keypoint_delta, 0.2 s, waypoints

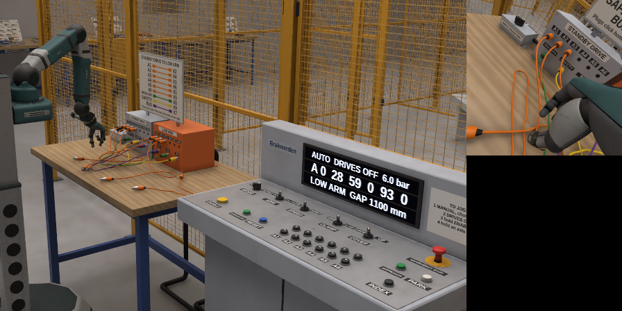R -682 877 3163, -12 99 5, 69 5 72, 17, tips 15 24 125, 15 69 126, 7 43 74. Base. Camera 1824, 0 28 96, 100 -2 0

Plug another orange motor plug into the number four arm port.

R442531522534504486514501490t500500499i500500500m500501499
